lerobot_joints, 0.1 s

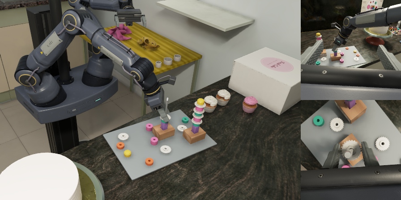R joints -49 58 -41 69 34 46 143, 609 89 109, 35 32 -88, 67 -74 0, 42. L joints 3 -60 -17 137 46 53 100, 248 214 352, 82 -56 -7, -57 -82 -1, 110. Torso joints 532. Camera 1161 -596 786, -56 60 -57, 70 71 6
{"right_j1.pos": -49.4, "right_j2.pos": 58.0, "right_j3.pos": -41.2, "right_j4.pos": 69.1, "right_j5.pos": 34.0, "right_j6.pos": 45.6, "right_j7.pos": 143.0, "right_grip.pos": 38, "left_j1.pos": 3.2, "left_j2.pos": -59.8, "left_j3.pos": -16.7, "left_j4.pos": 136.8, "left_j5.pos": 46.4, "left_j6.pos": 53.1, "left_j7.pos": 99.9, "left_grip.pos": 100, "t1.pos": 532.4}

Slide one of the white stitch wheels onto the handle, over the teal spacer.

{"right_j1.pos": -49.3, "right_j2.pos": 58.0, "right_j3.pos": -41.2, "right_j4.pos": 69.1, "right_j5.pos": 34.0, "right_j6.pos": 45.6, "right_j7.pos": 143.1, "right_grip.pos": 50, "left_j1.pos": 3.2, "left_j2.pos": -59.7, "left_j3.pos": -16.7, "left_j4.pos": 136.8, "left_j5.pos": 46.4, "left_j6.pos": 53.1, "left_j7.pos": 99.9, "left_grip.pos": 100, "t1.pos": 532.4}
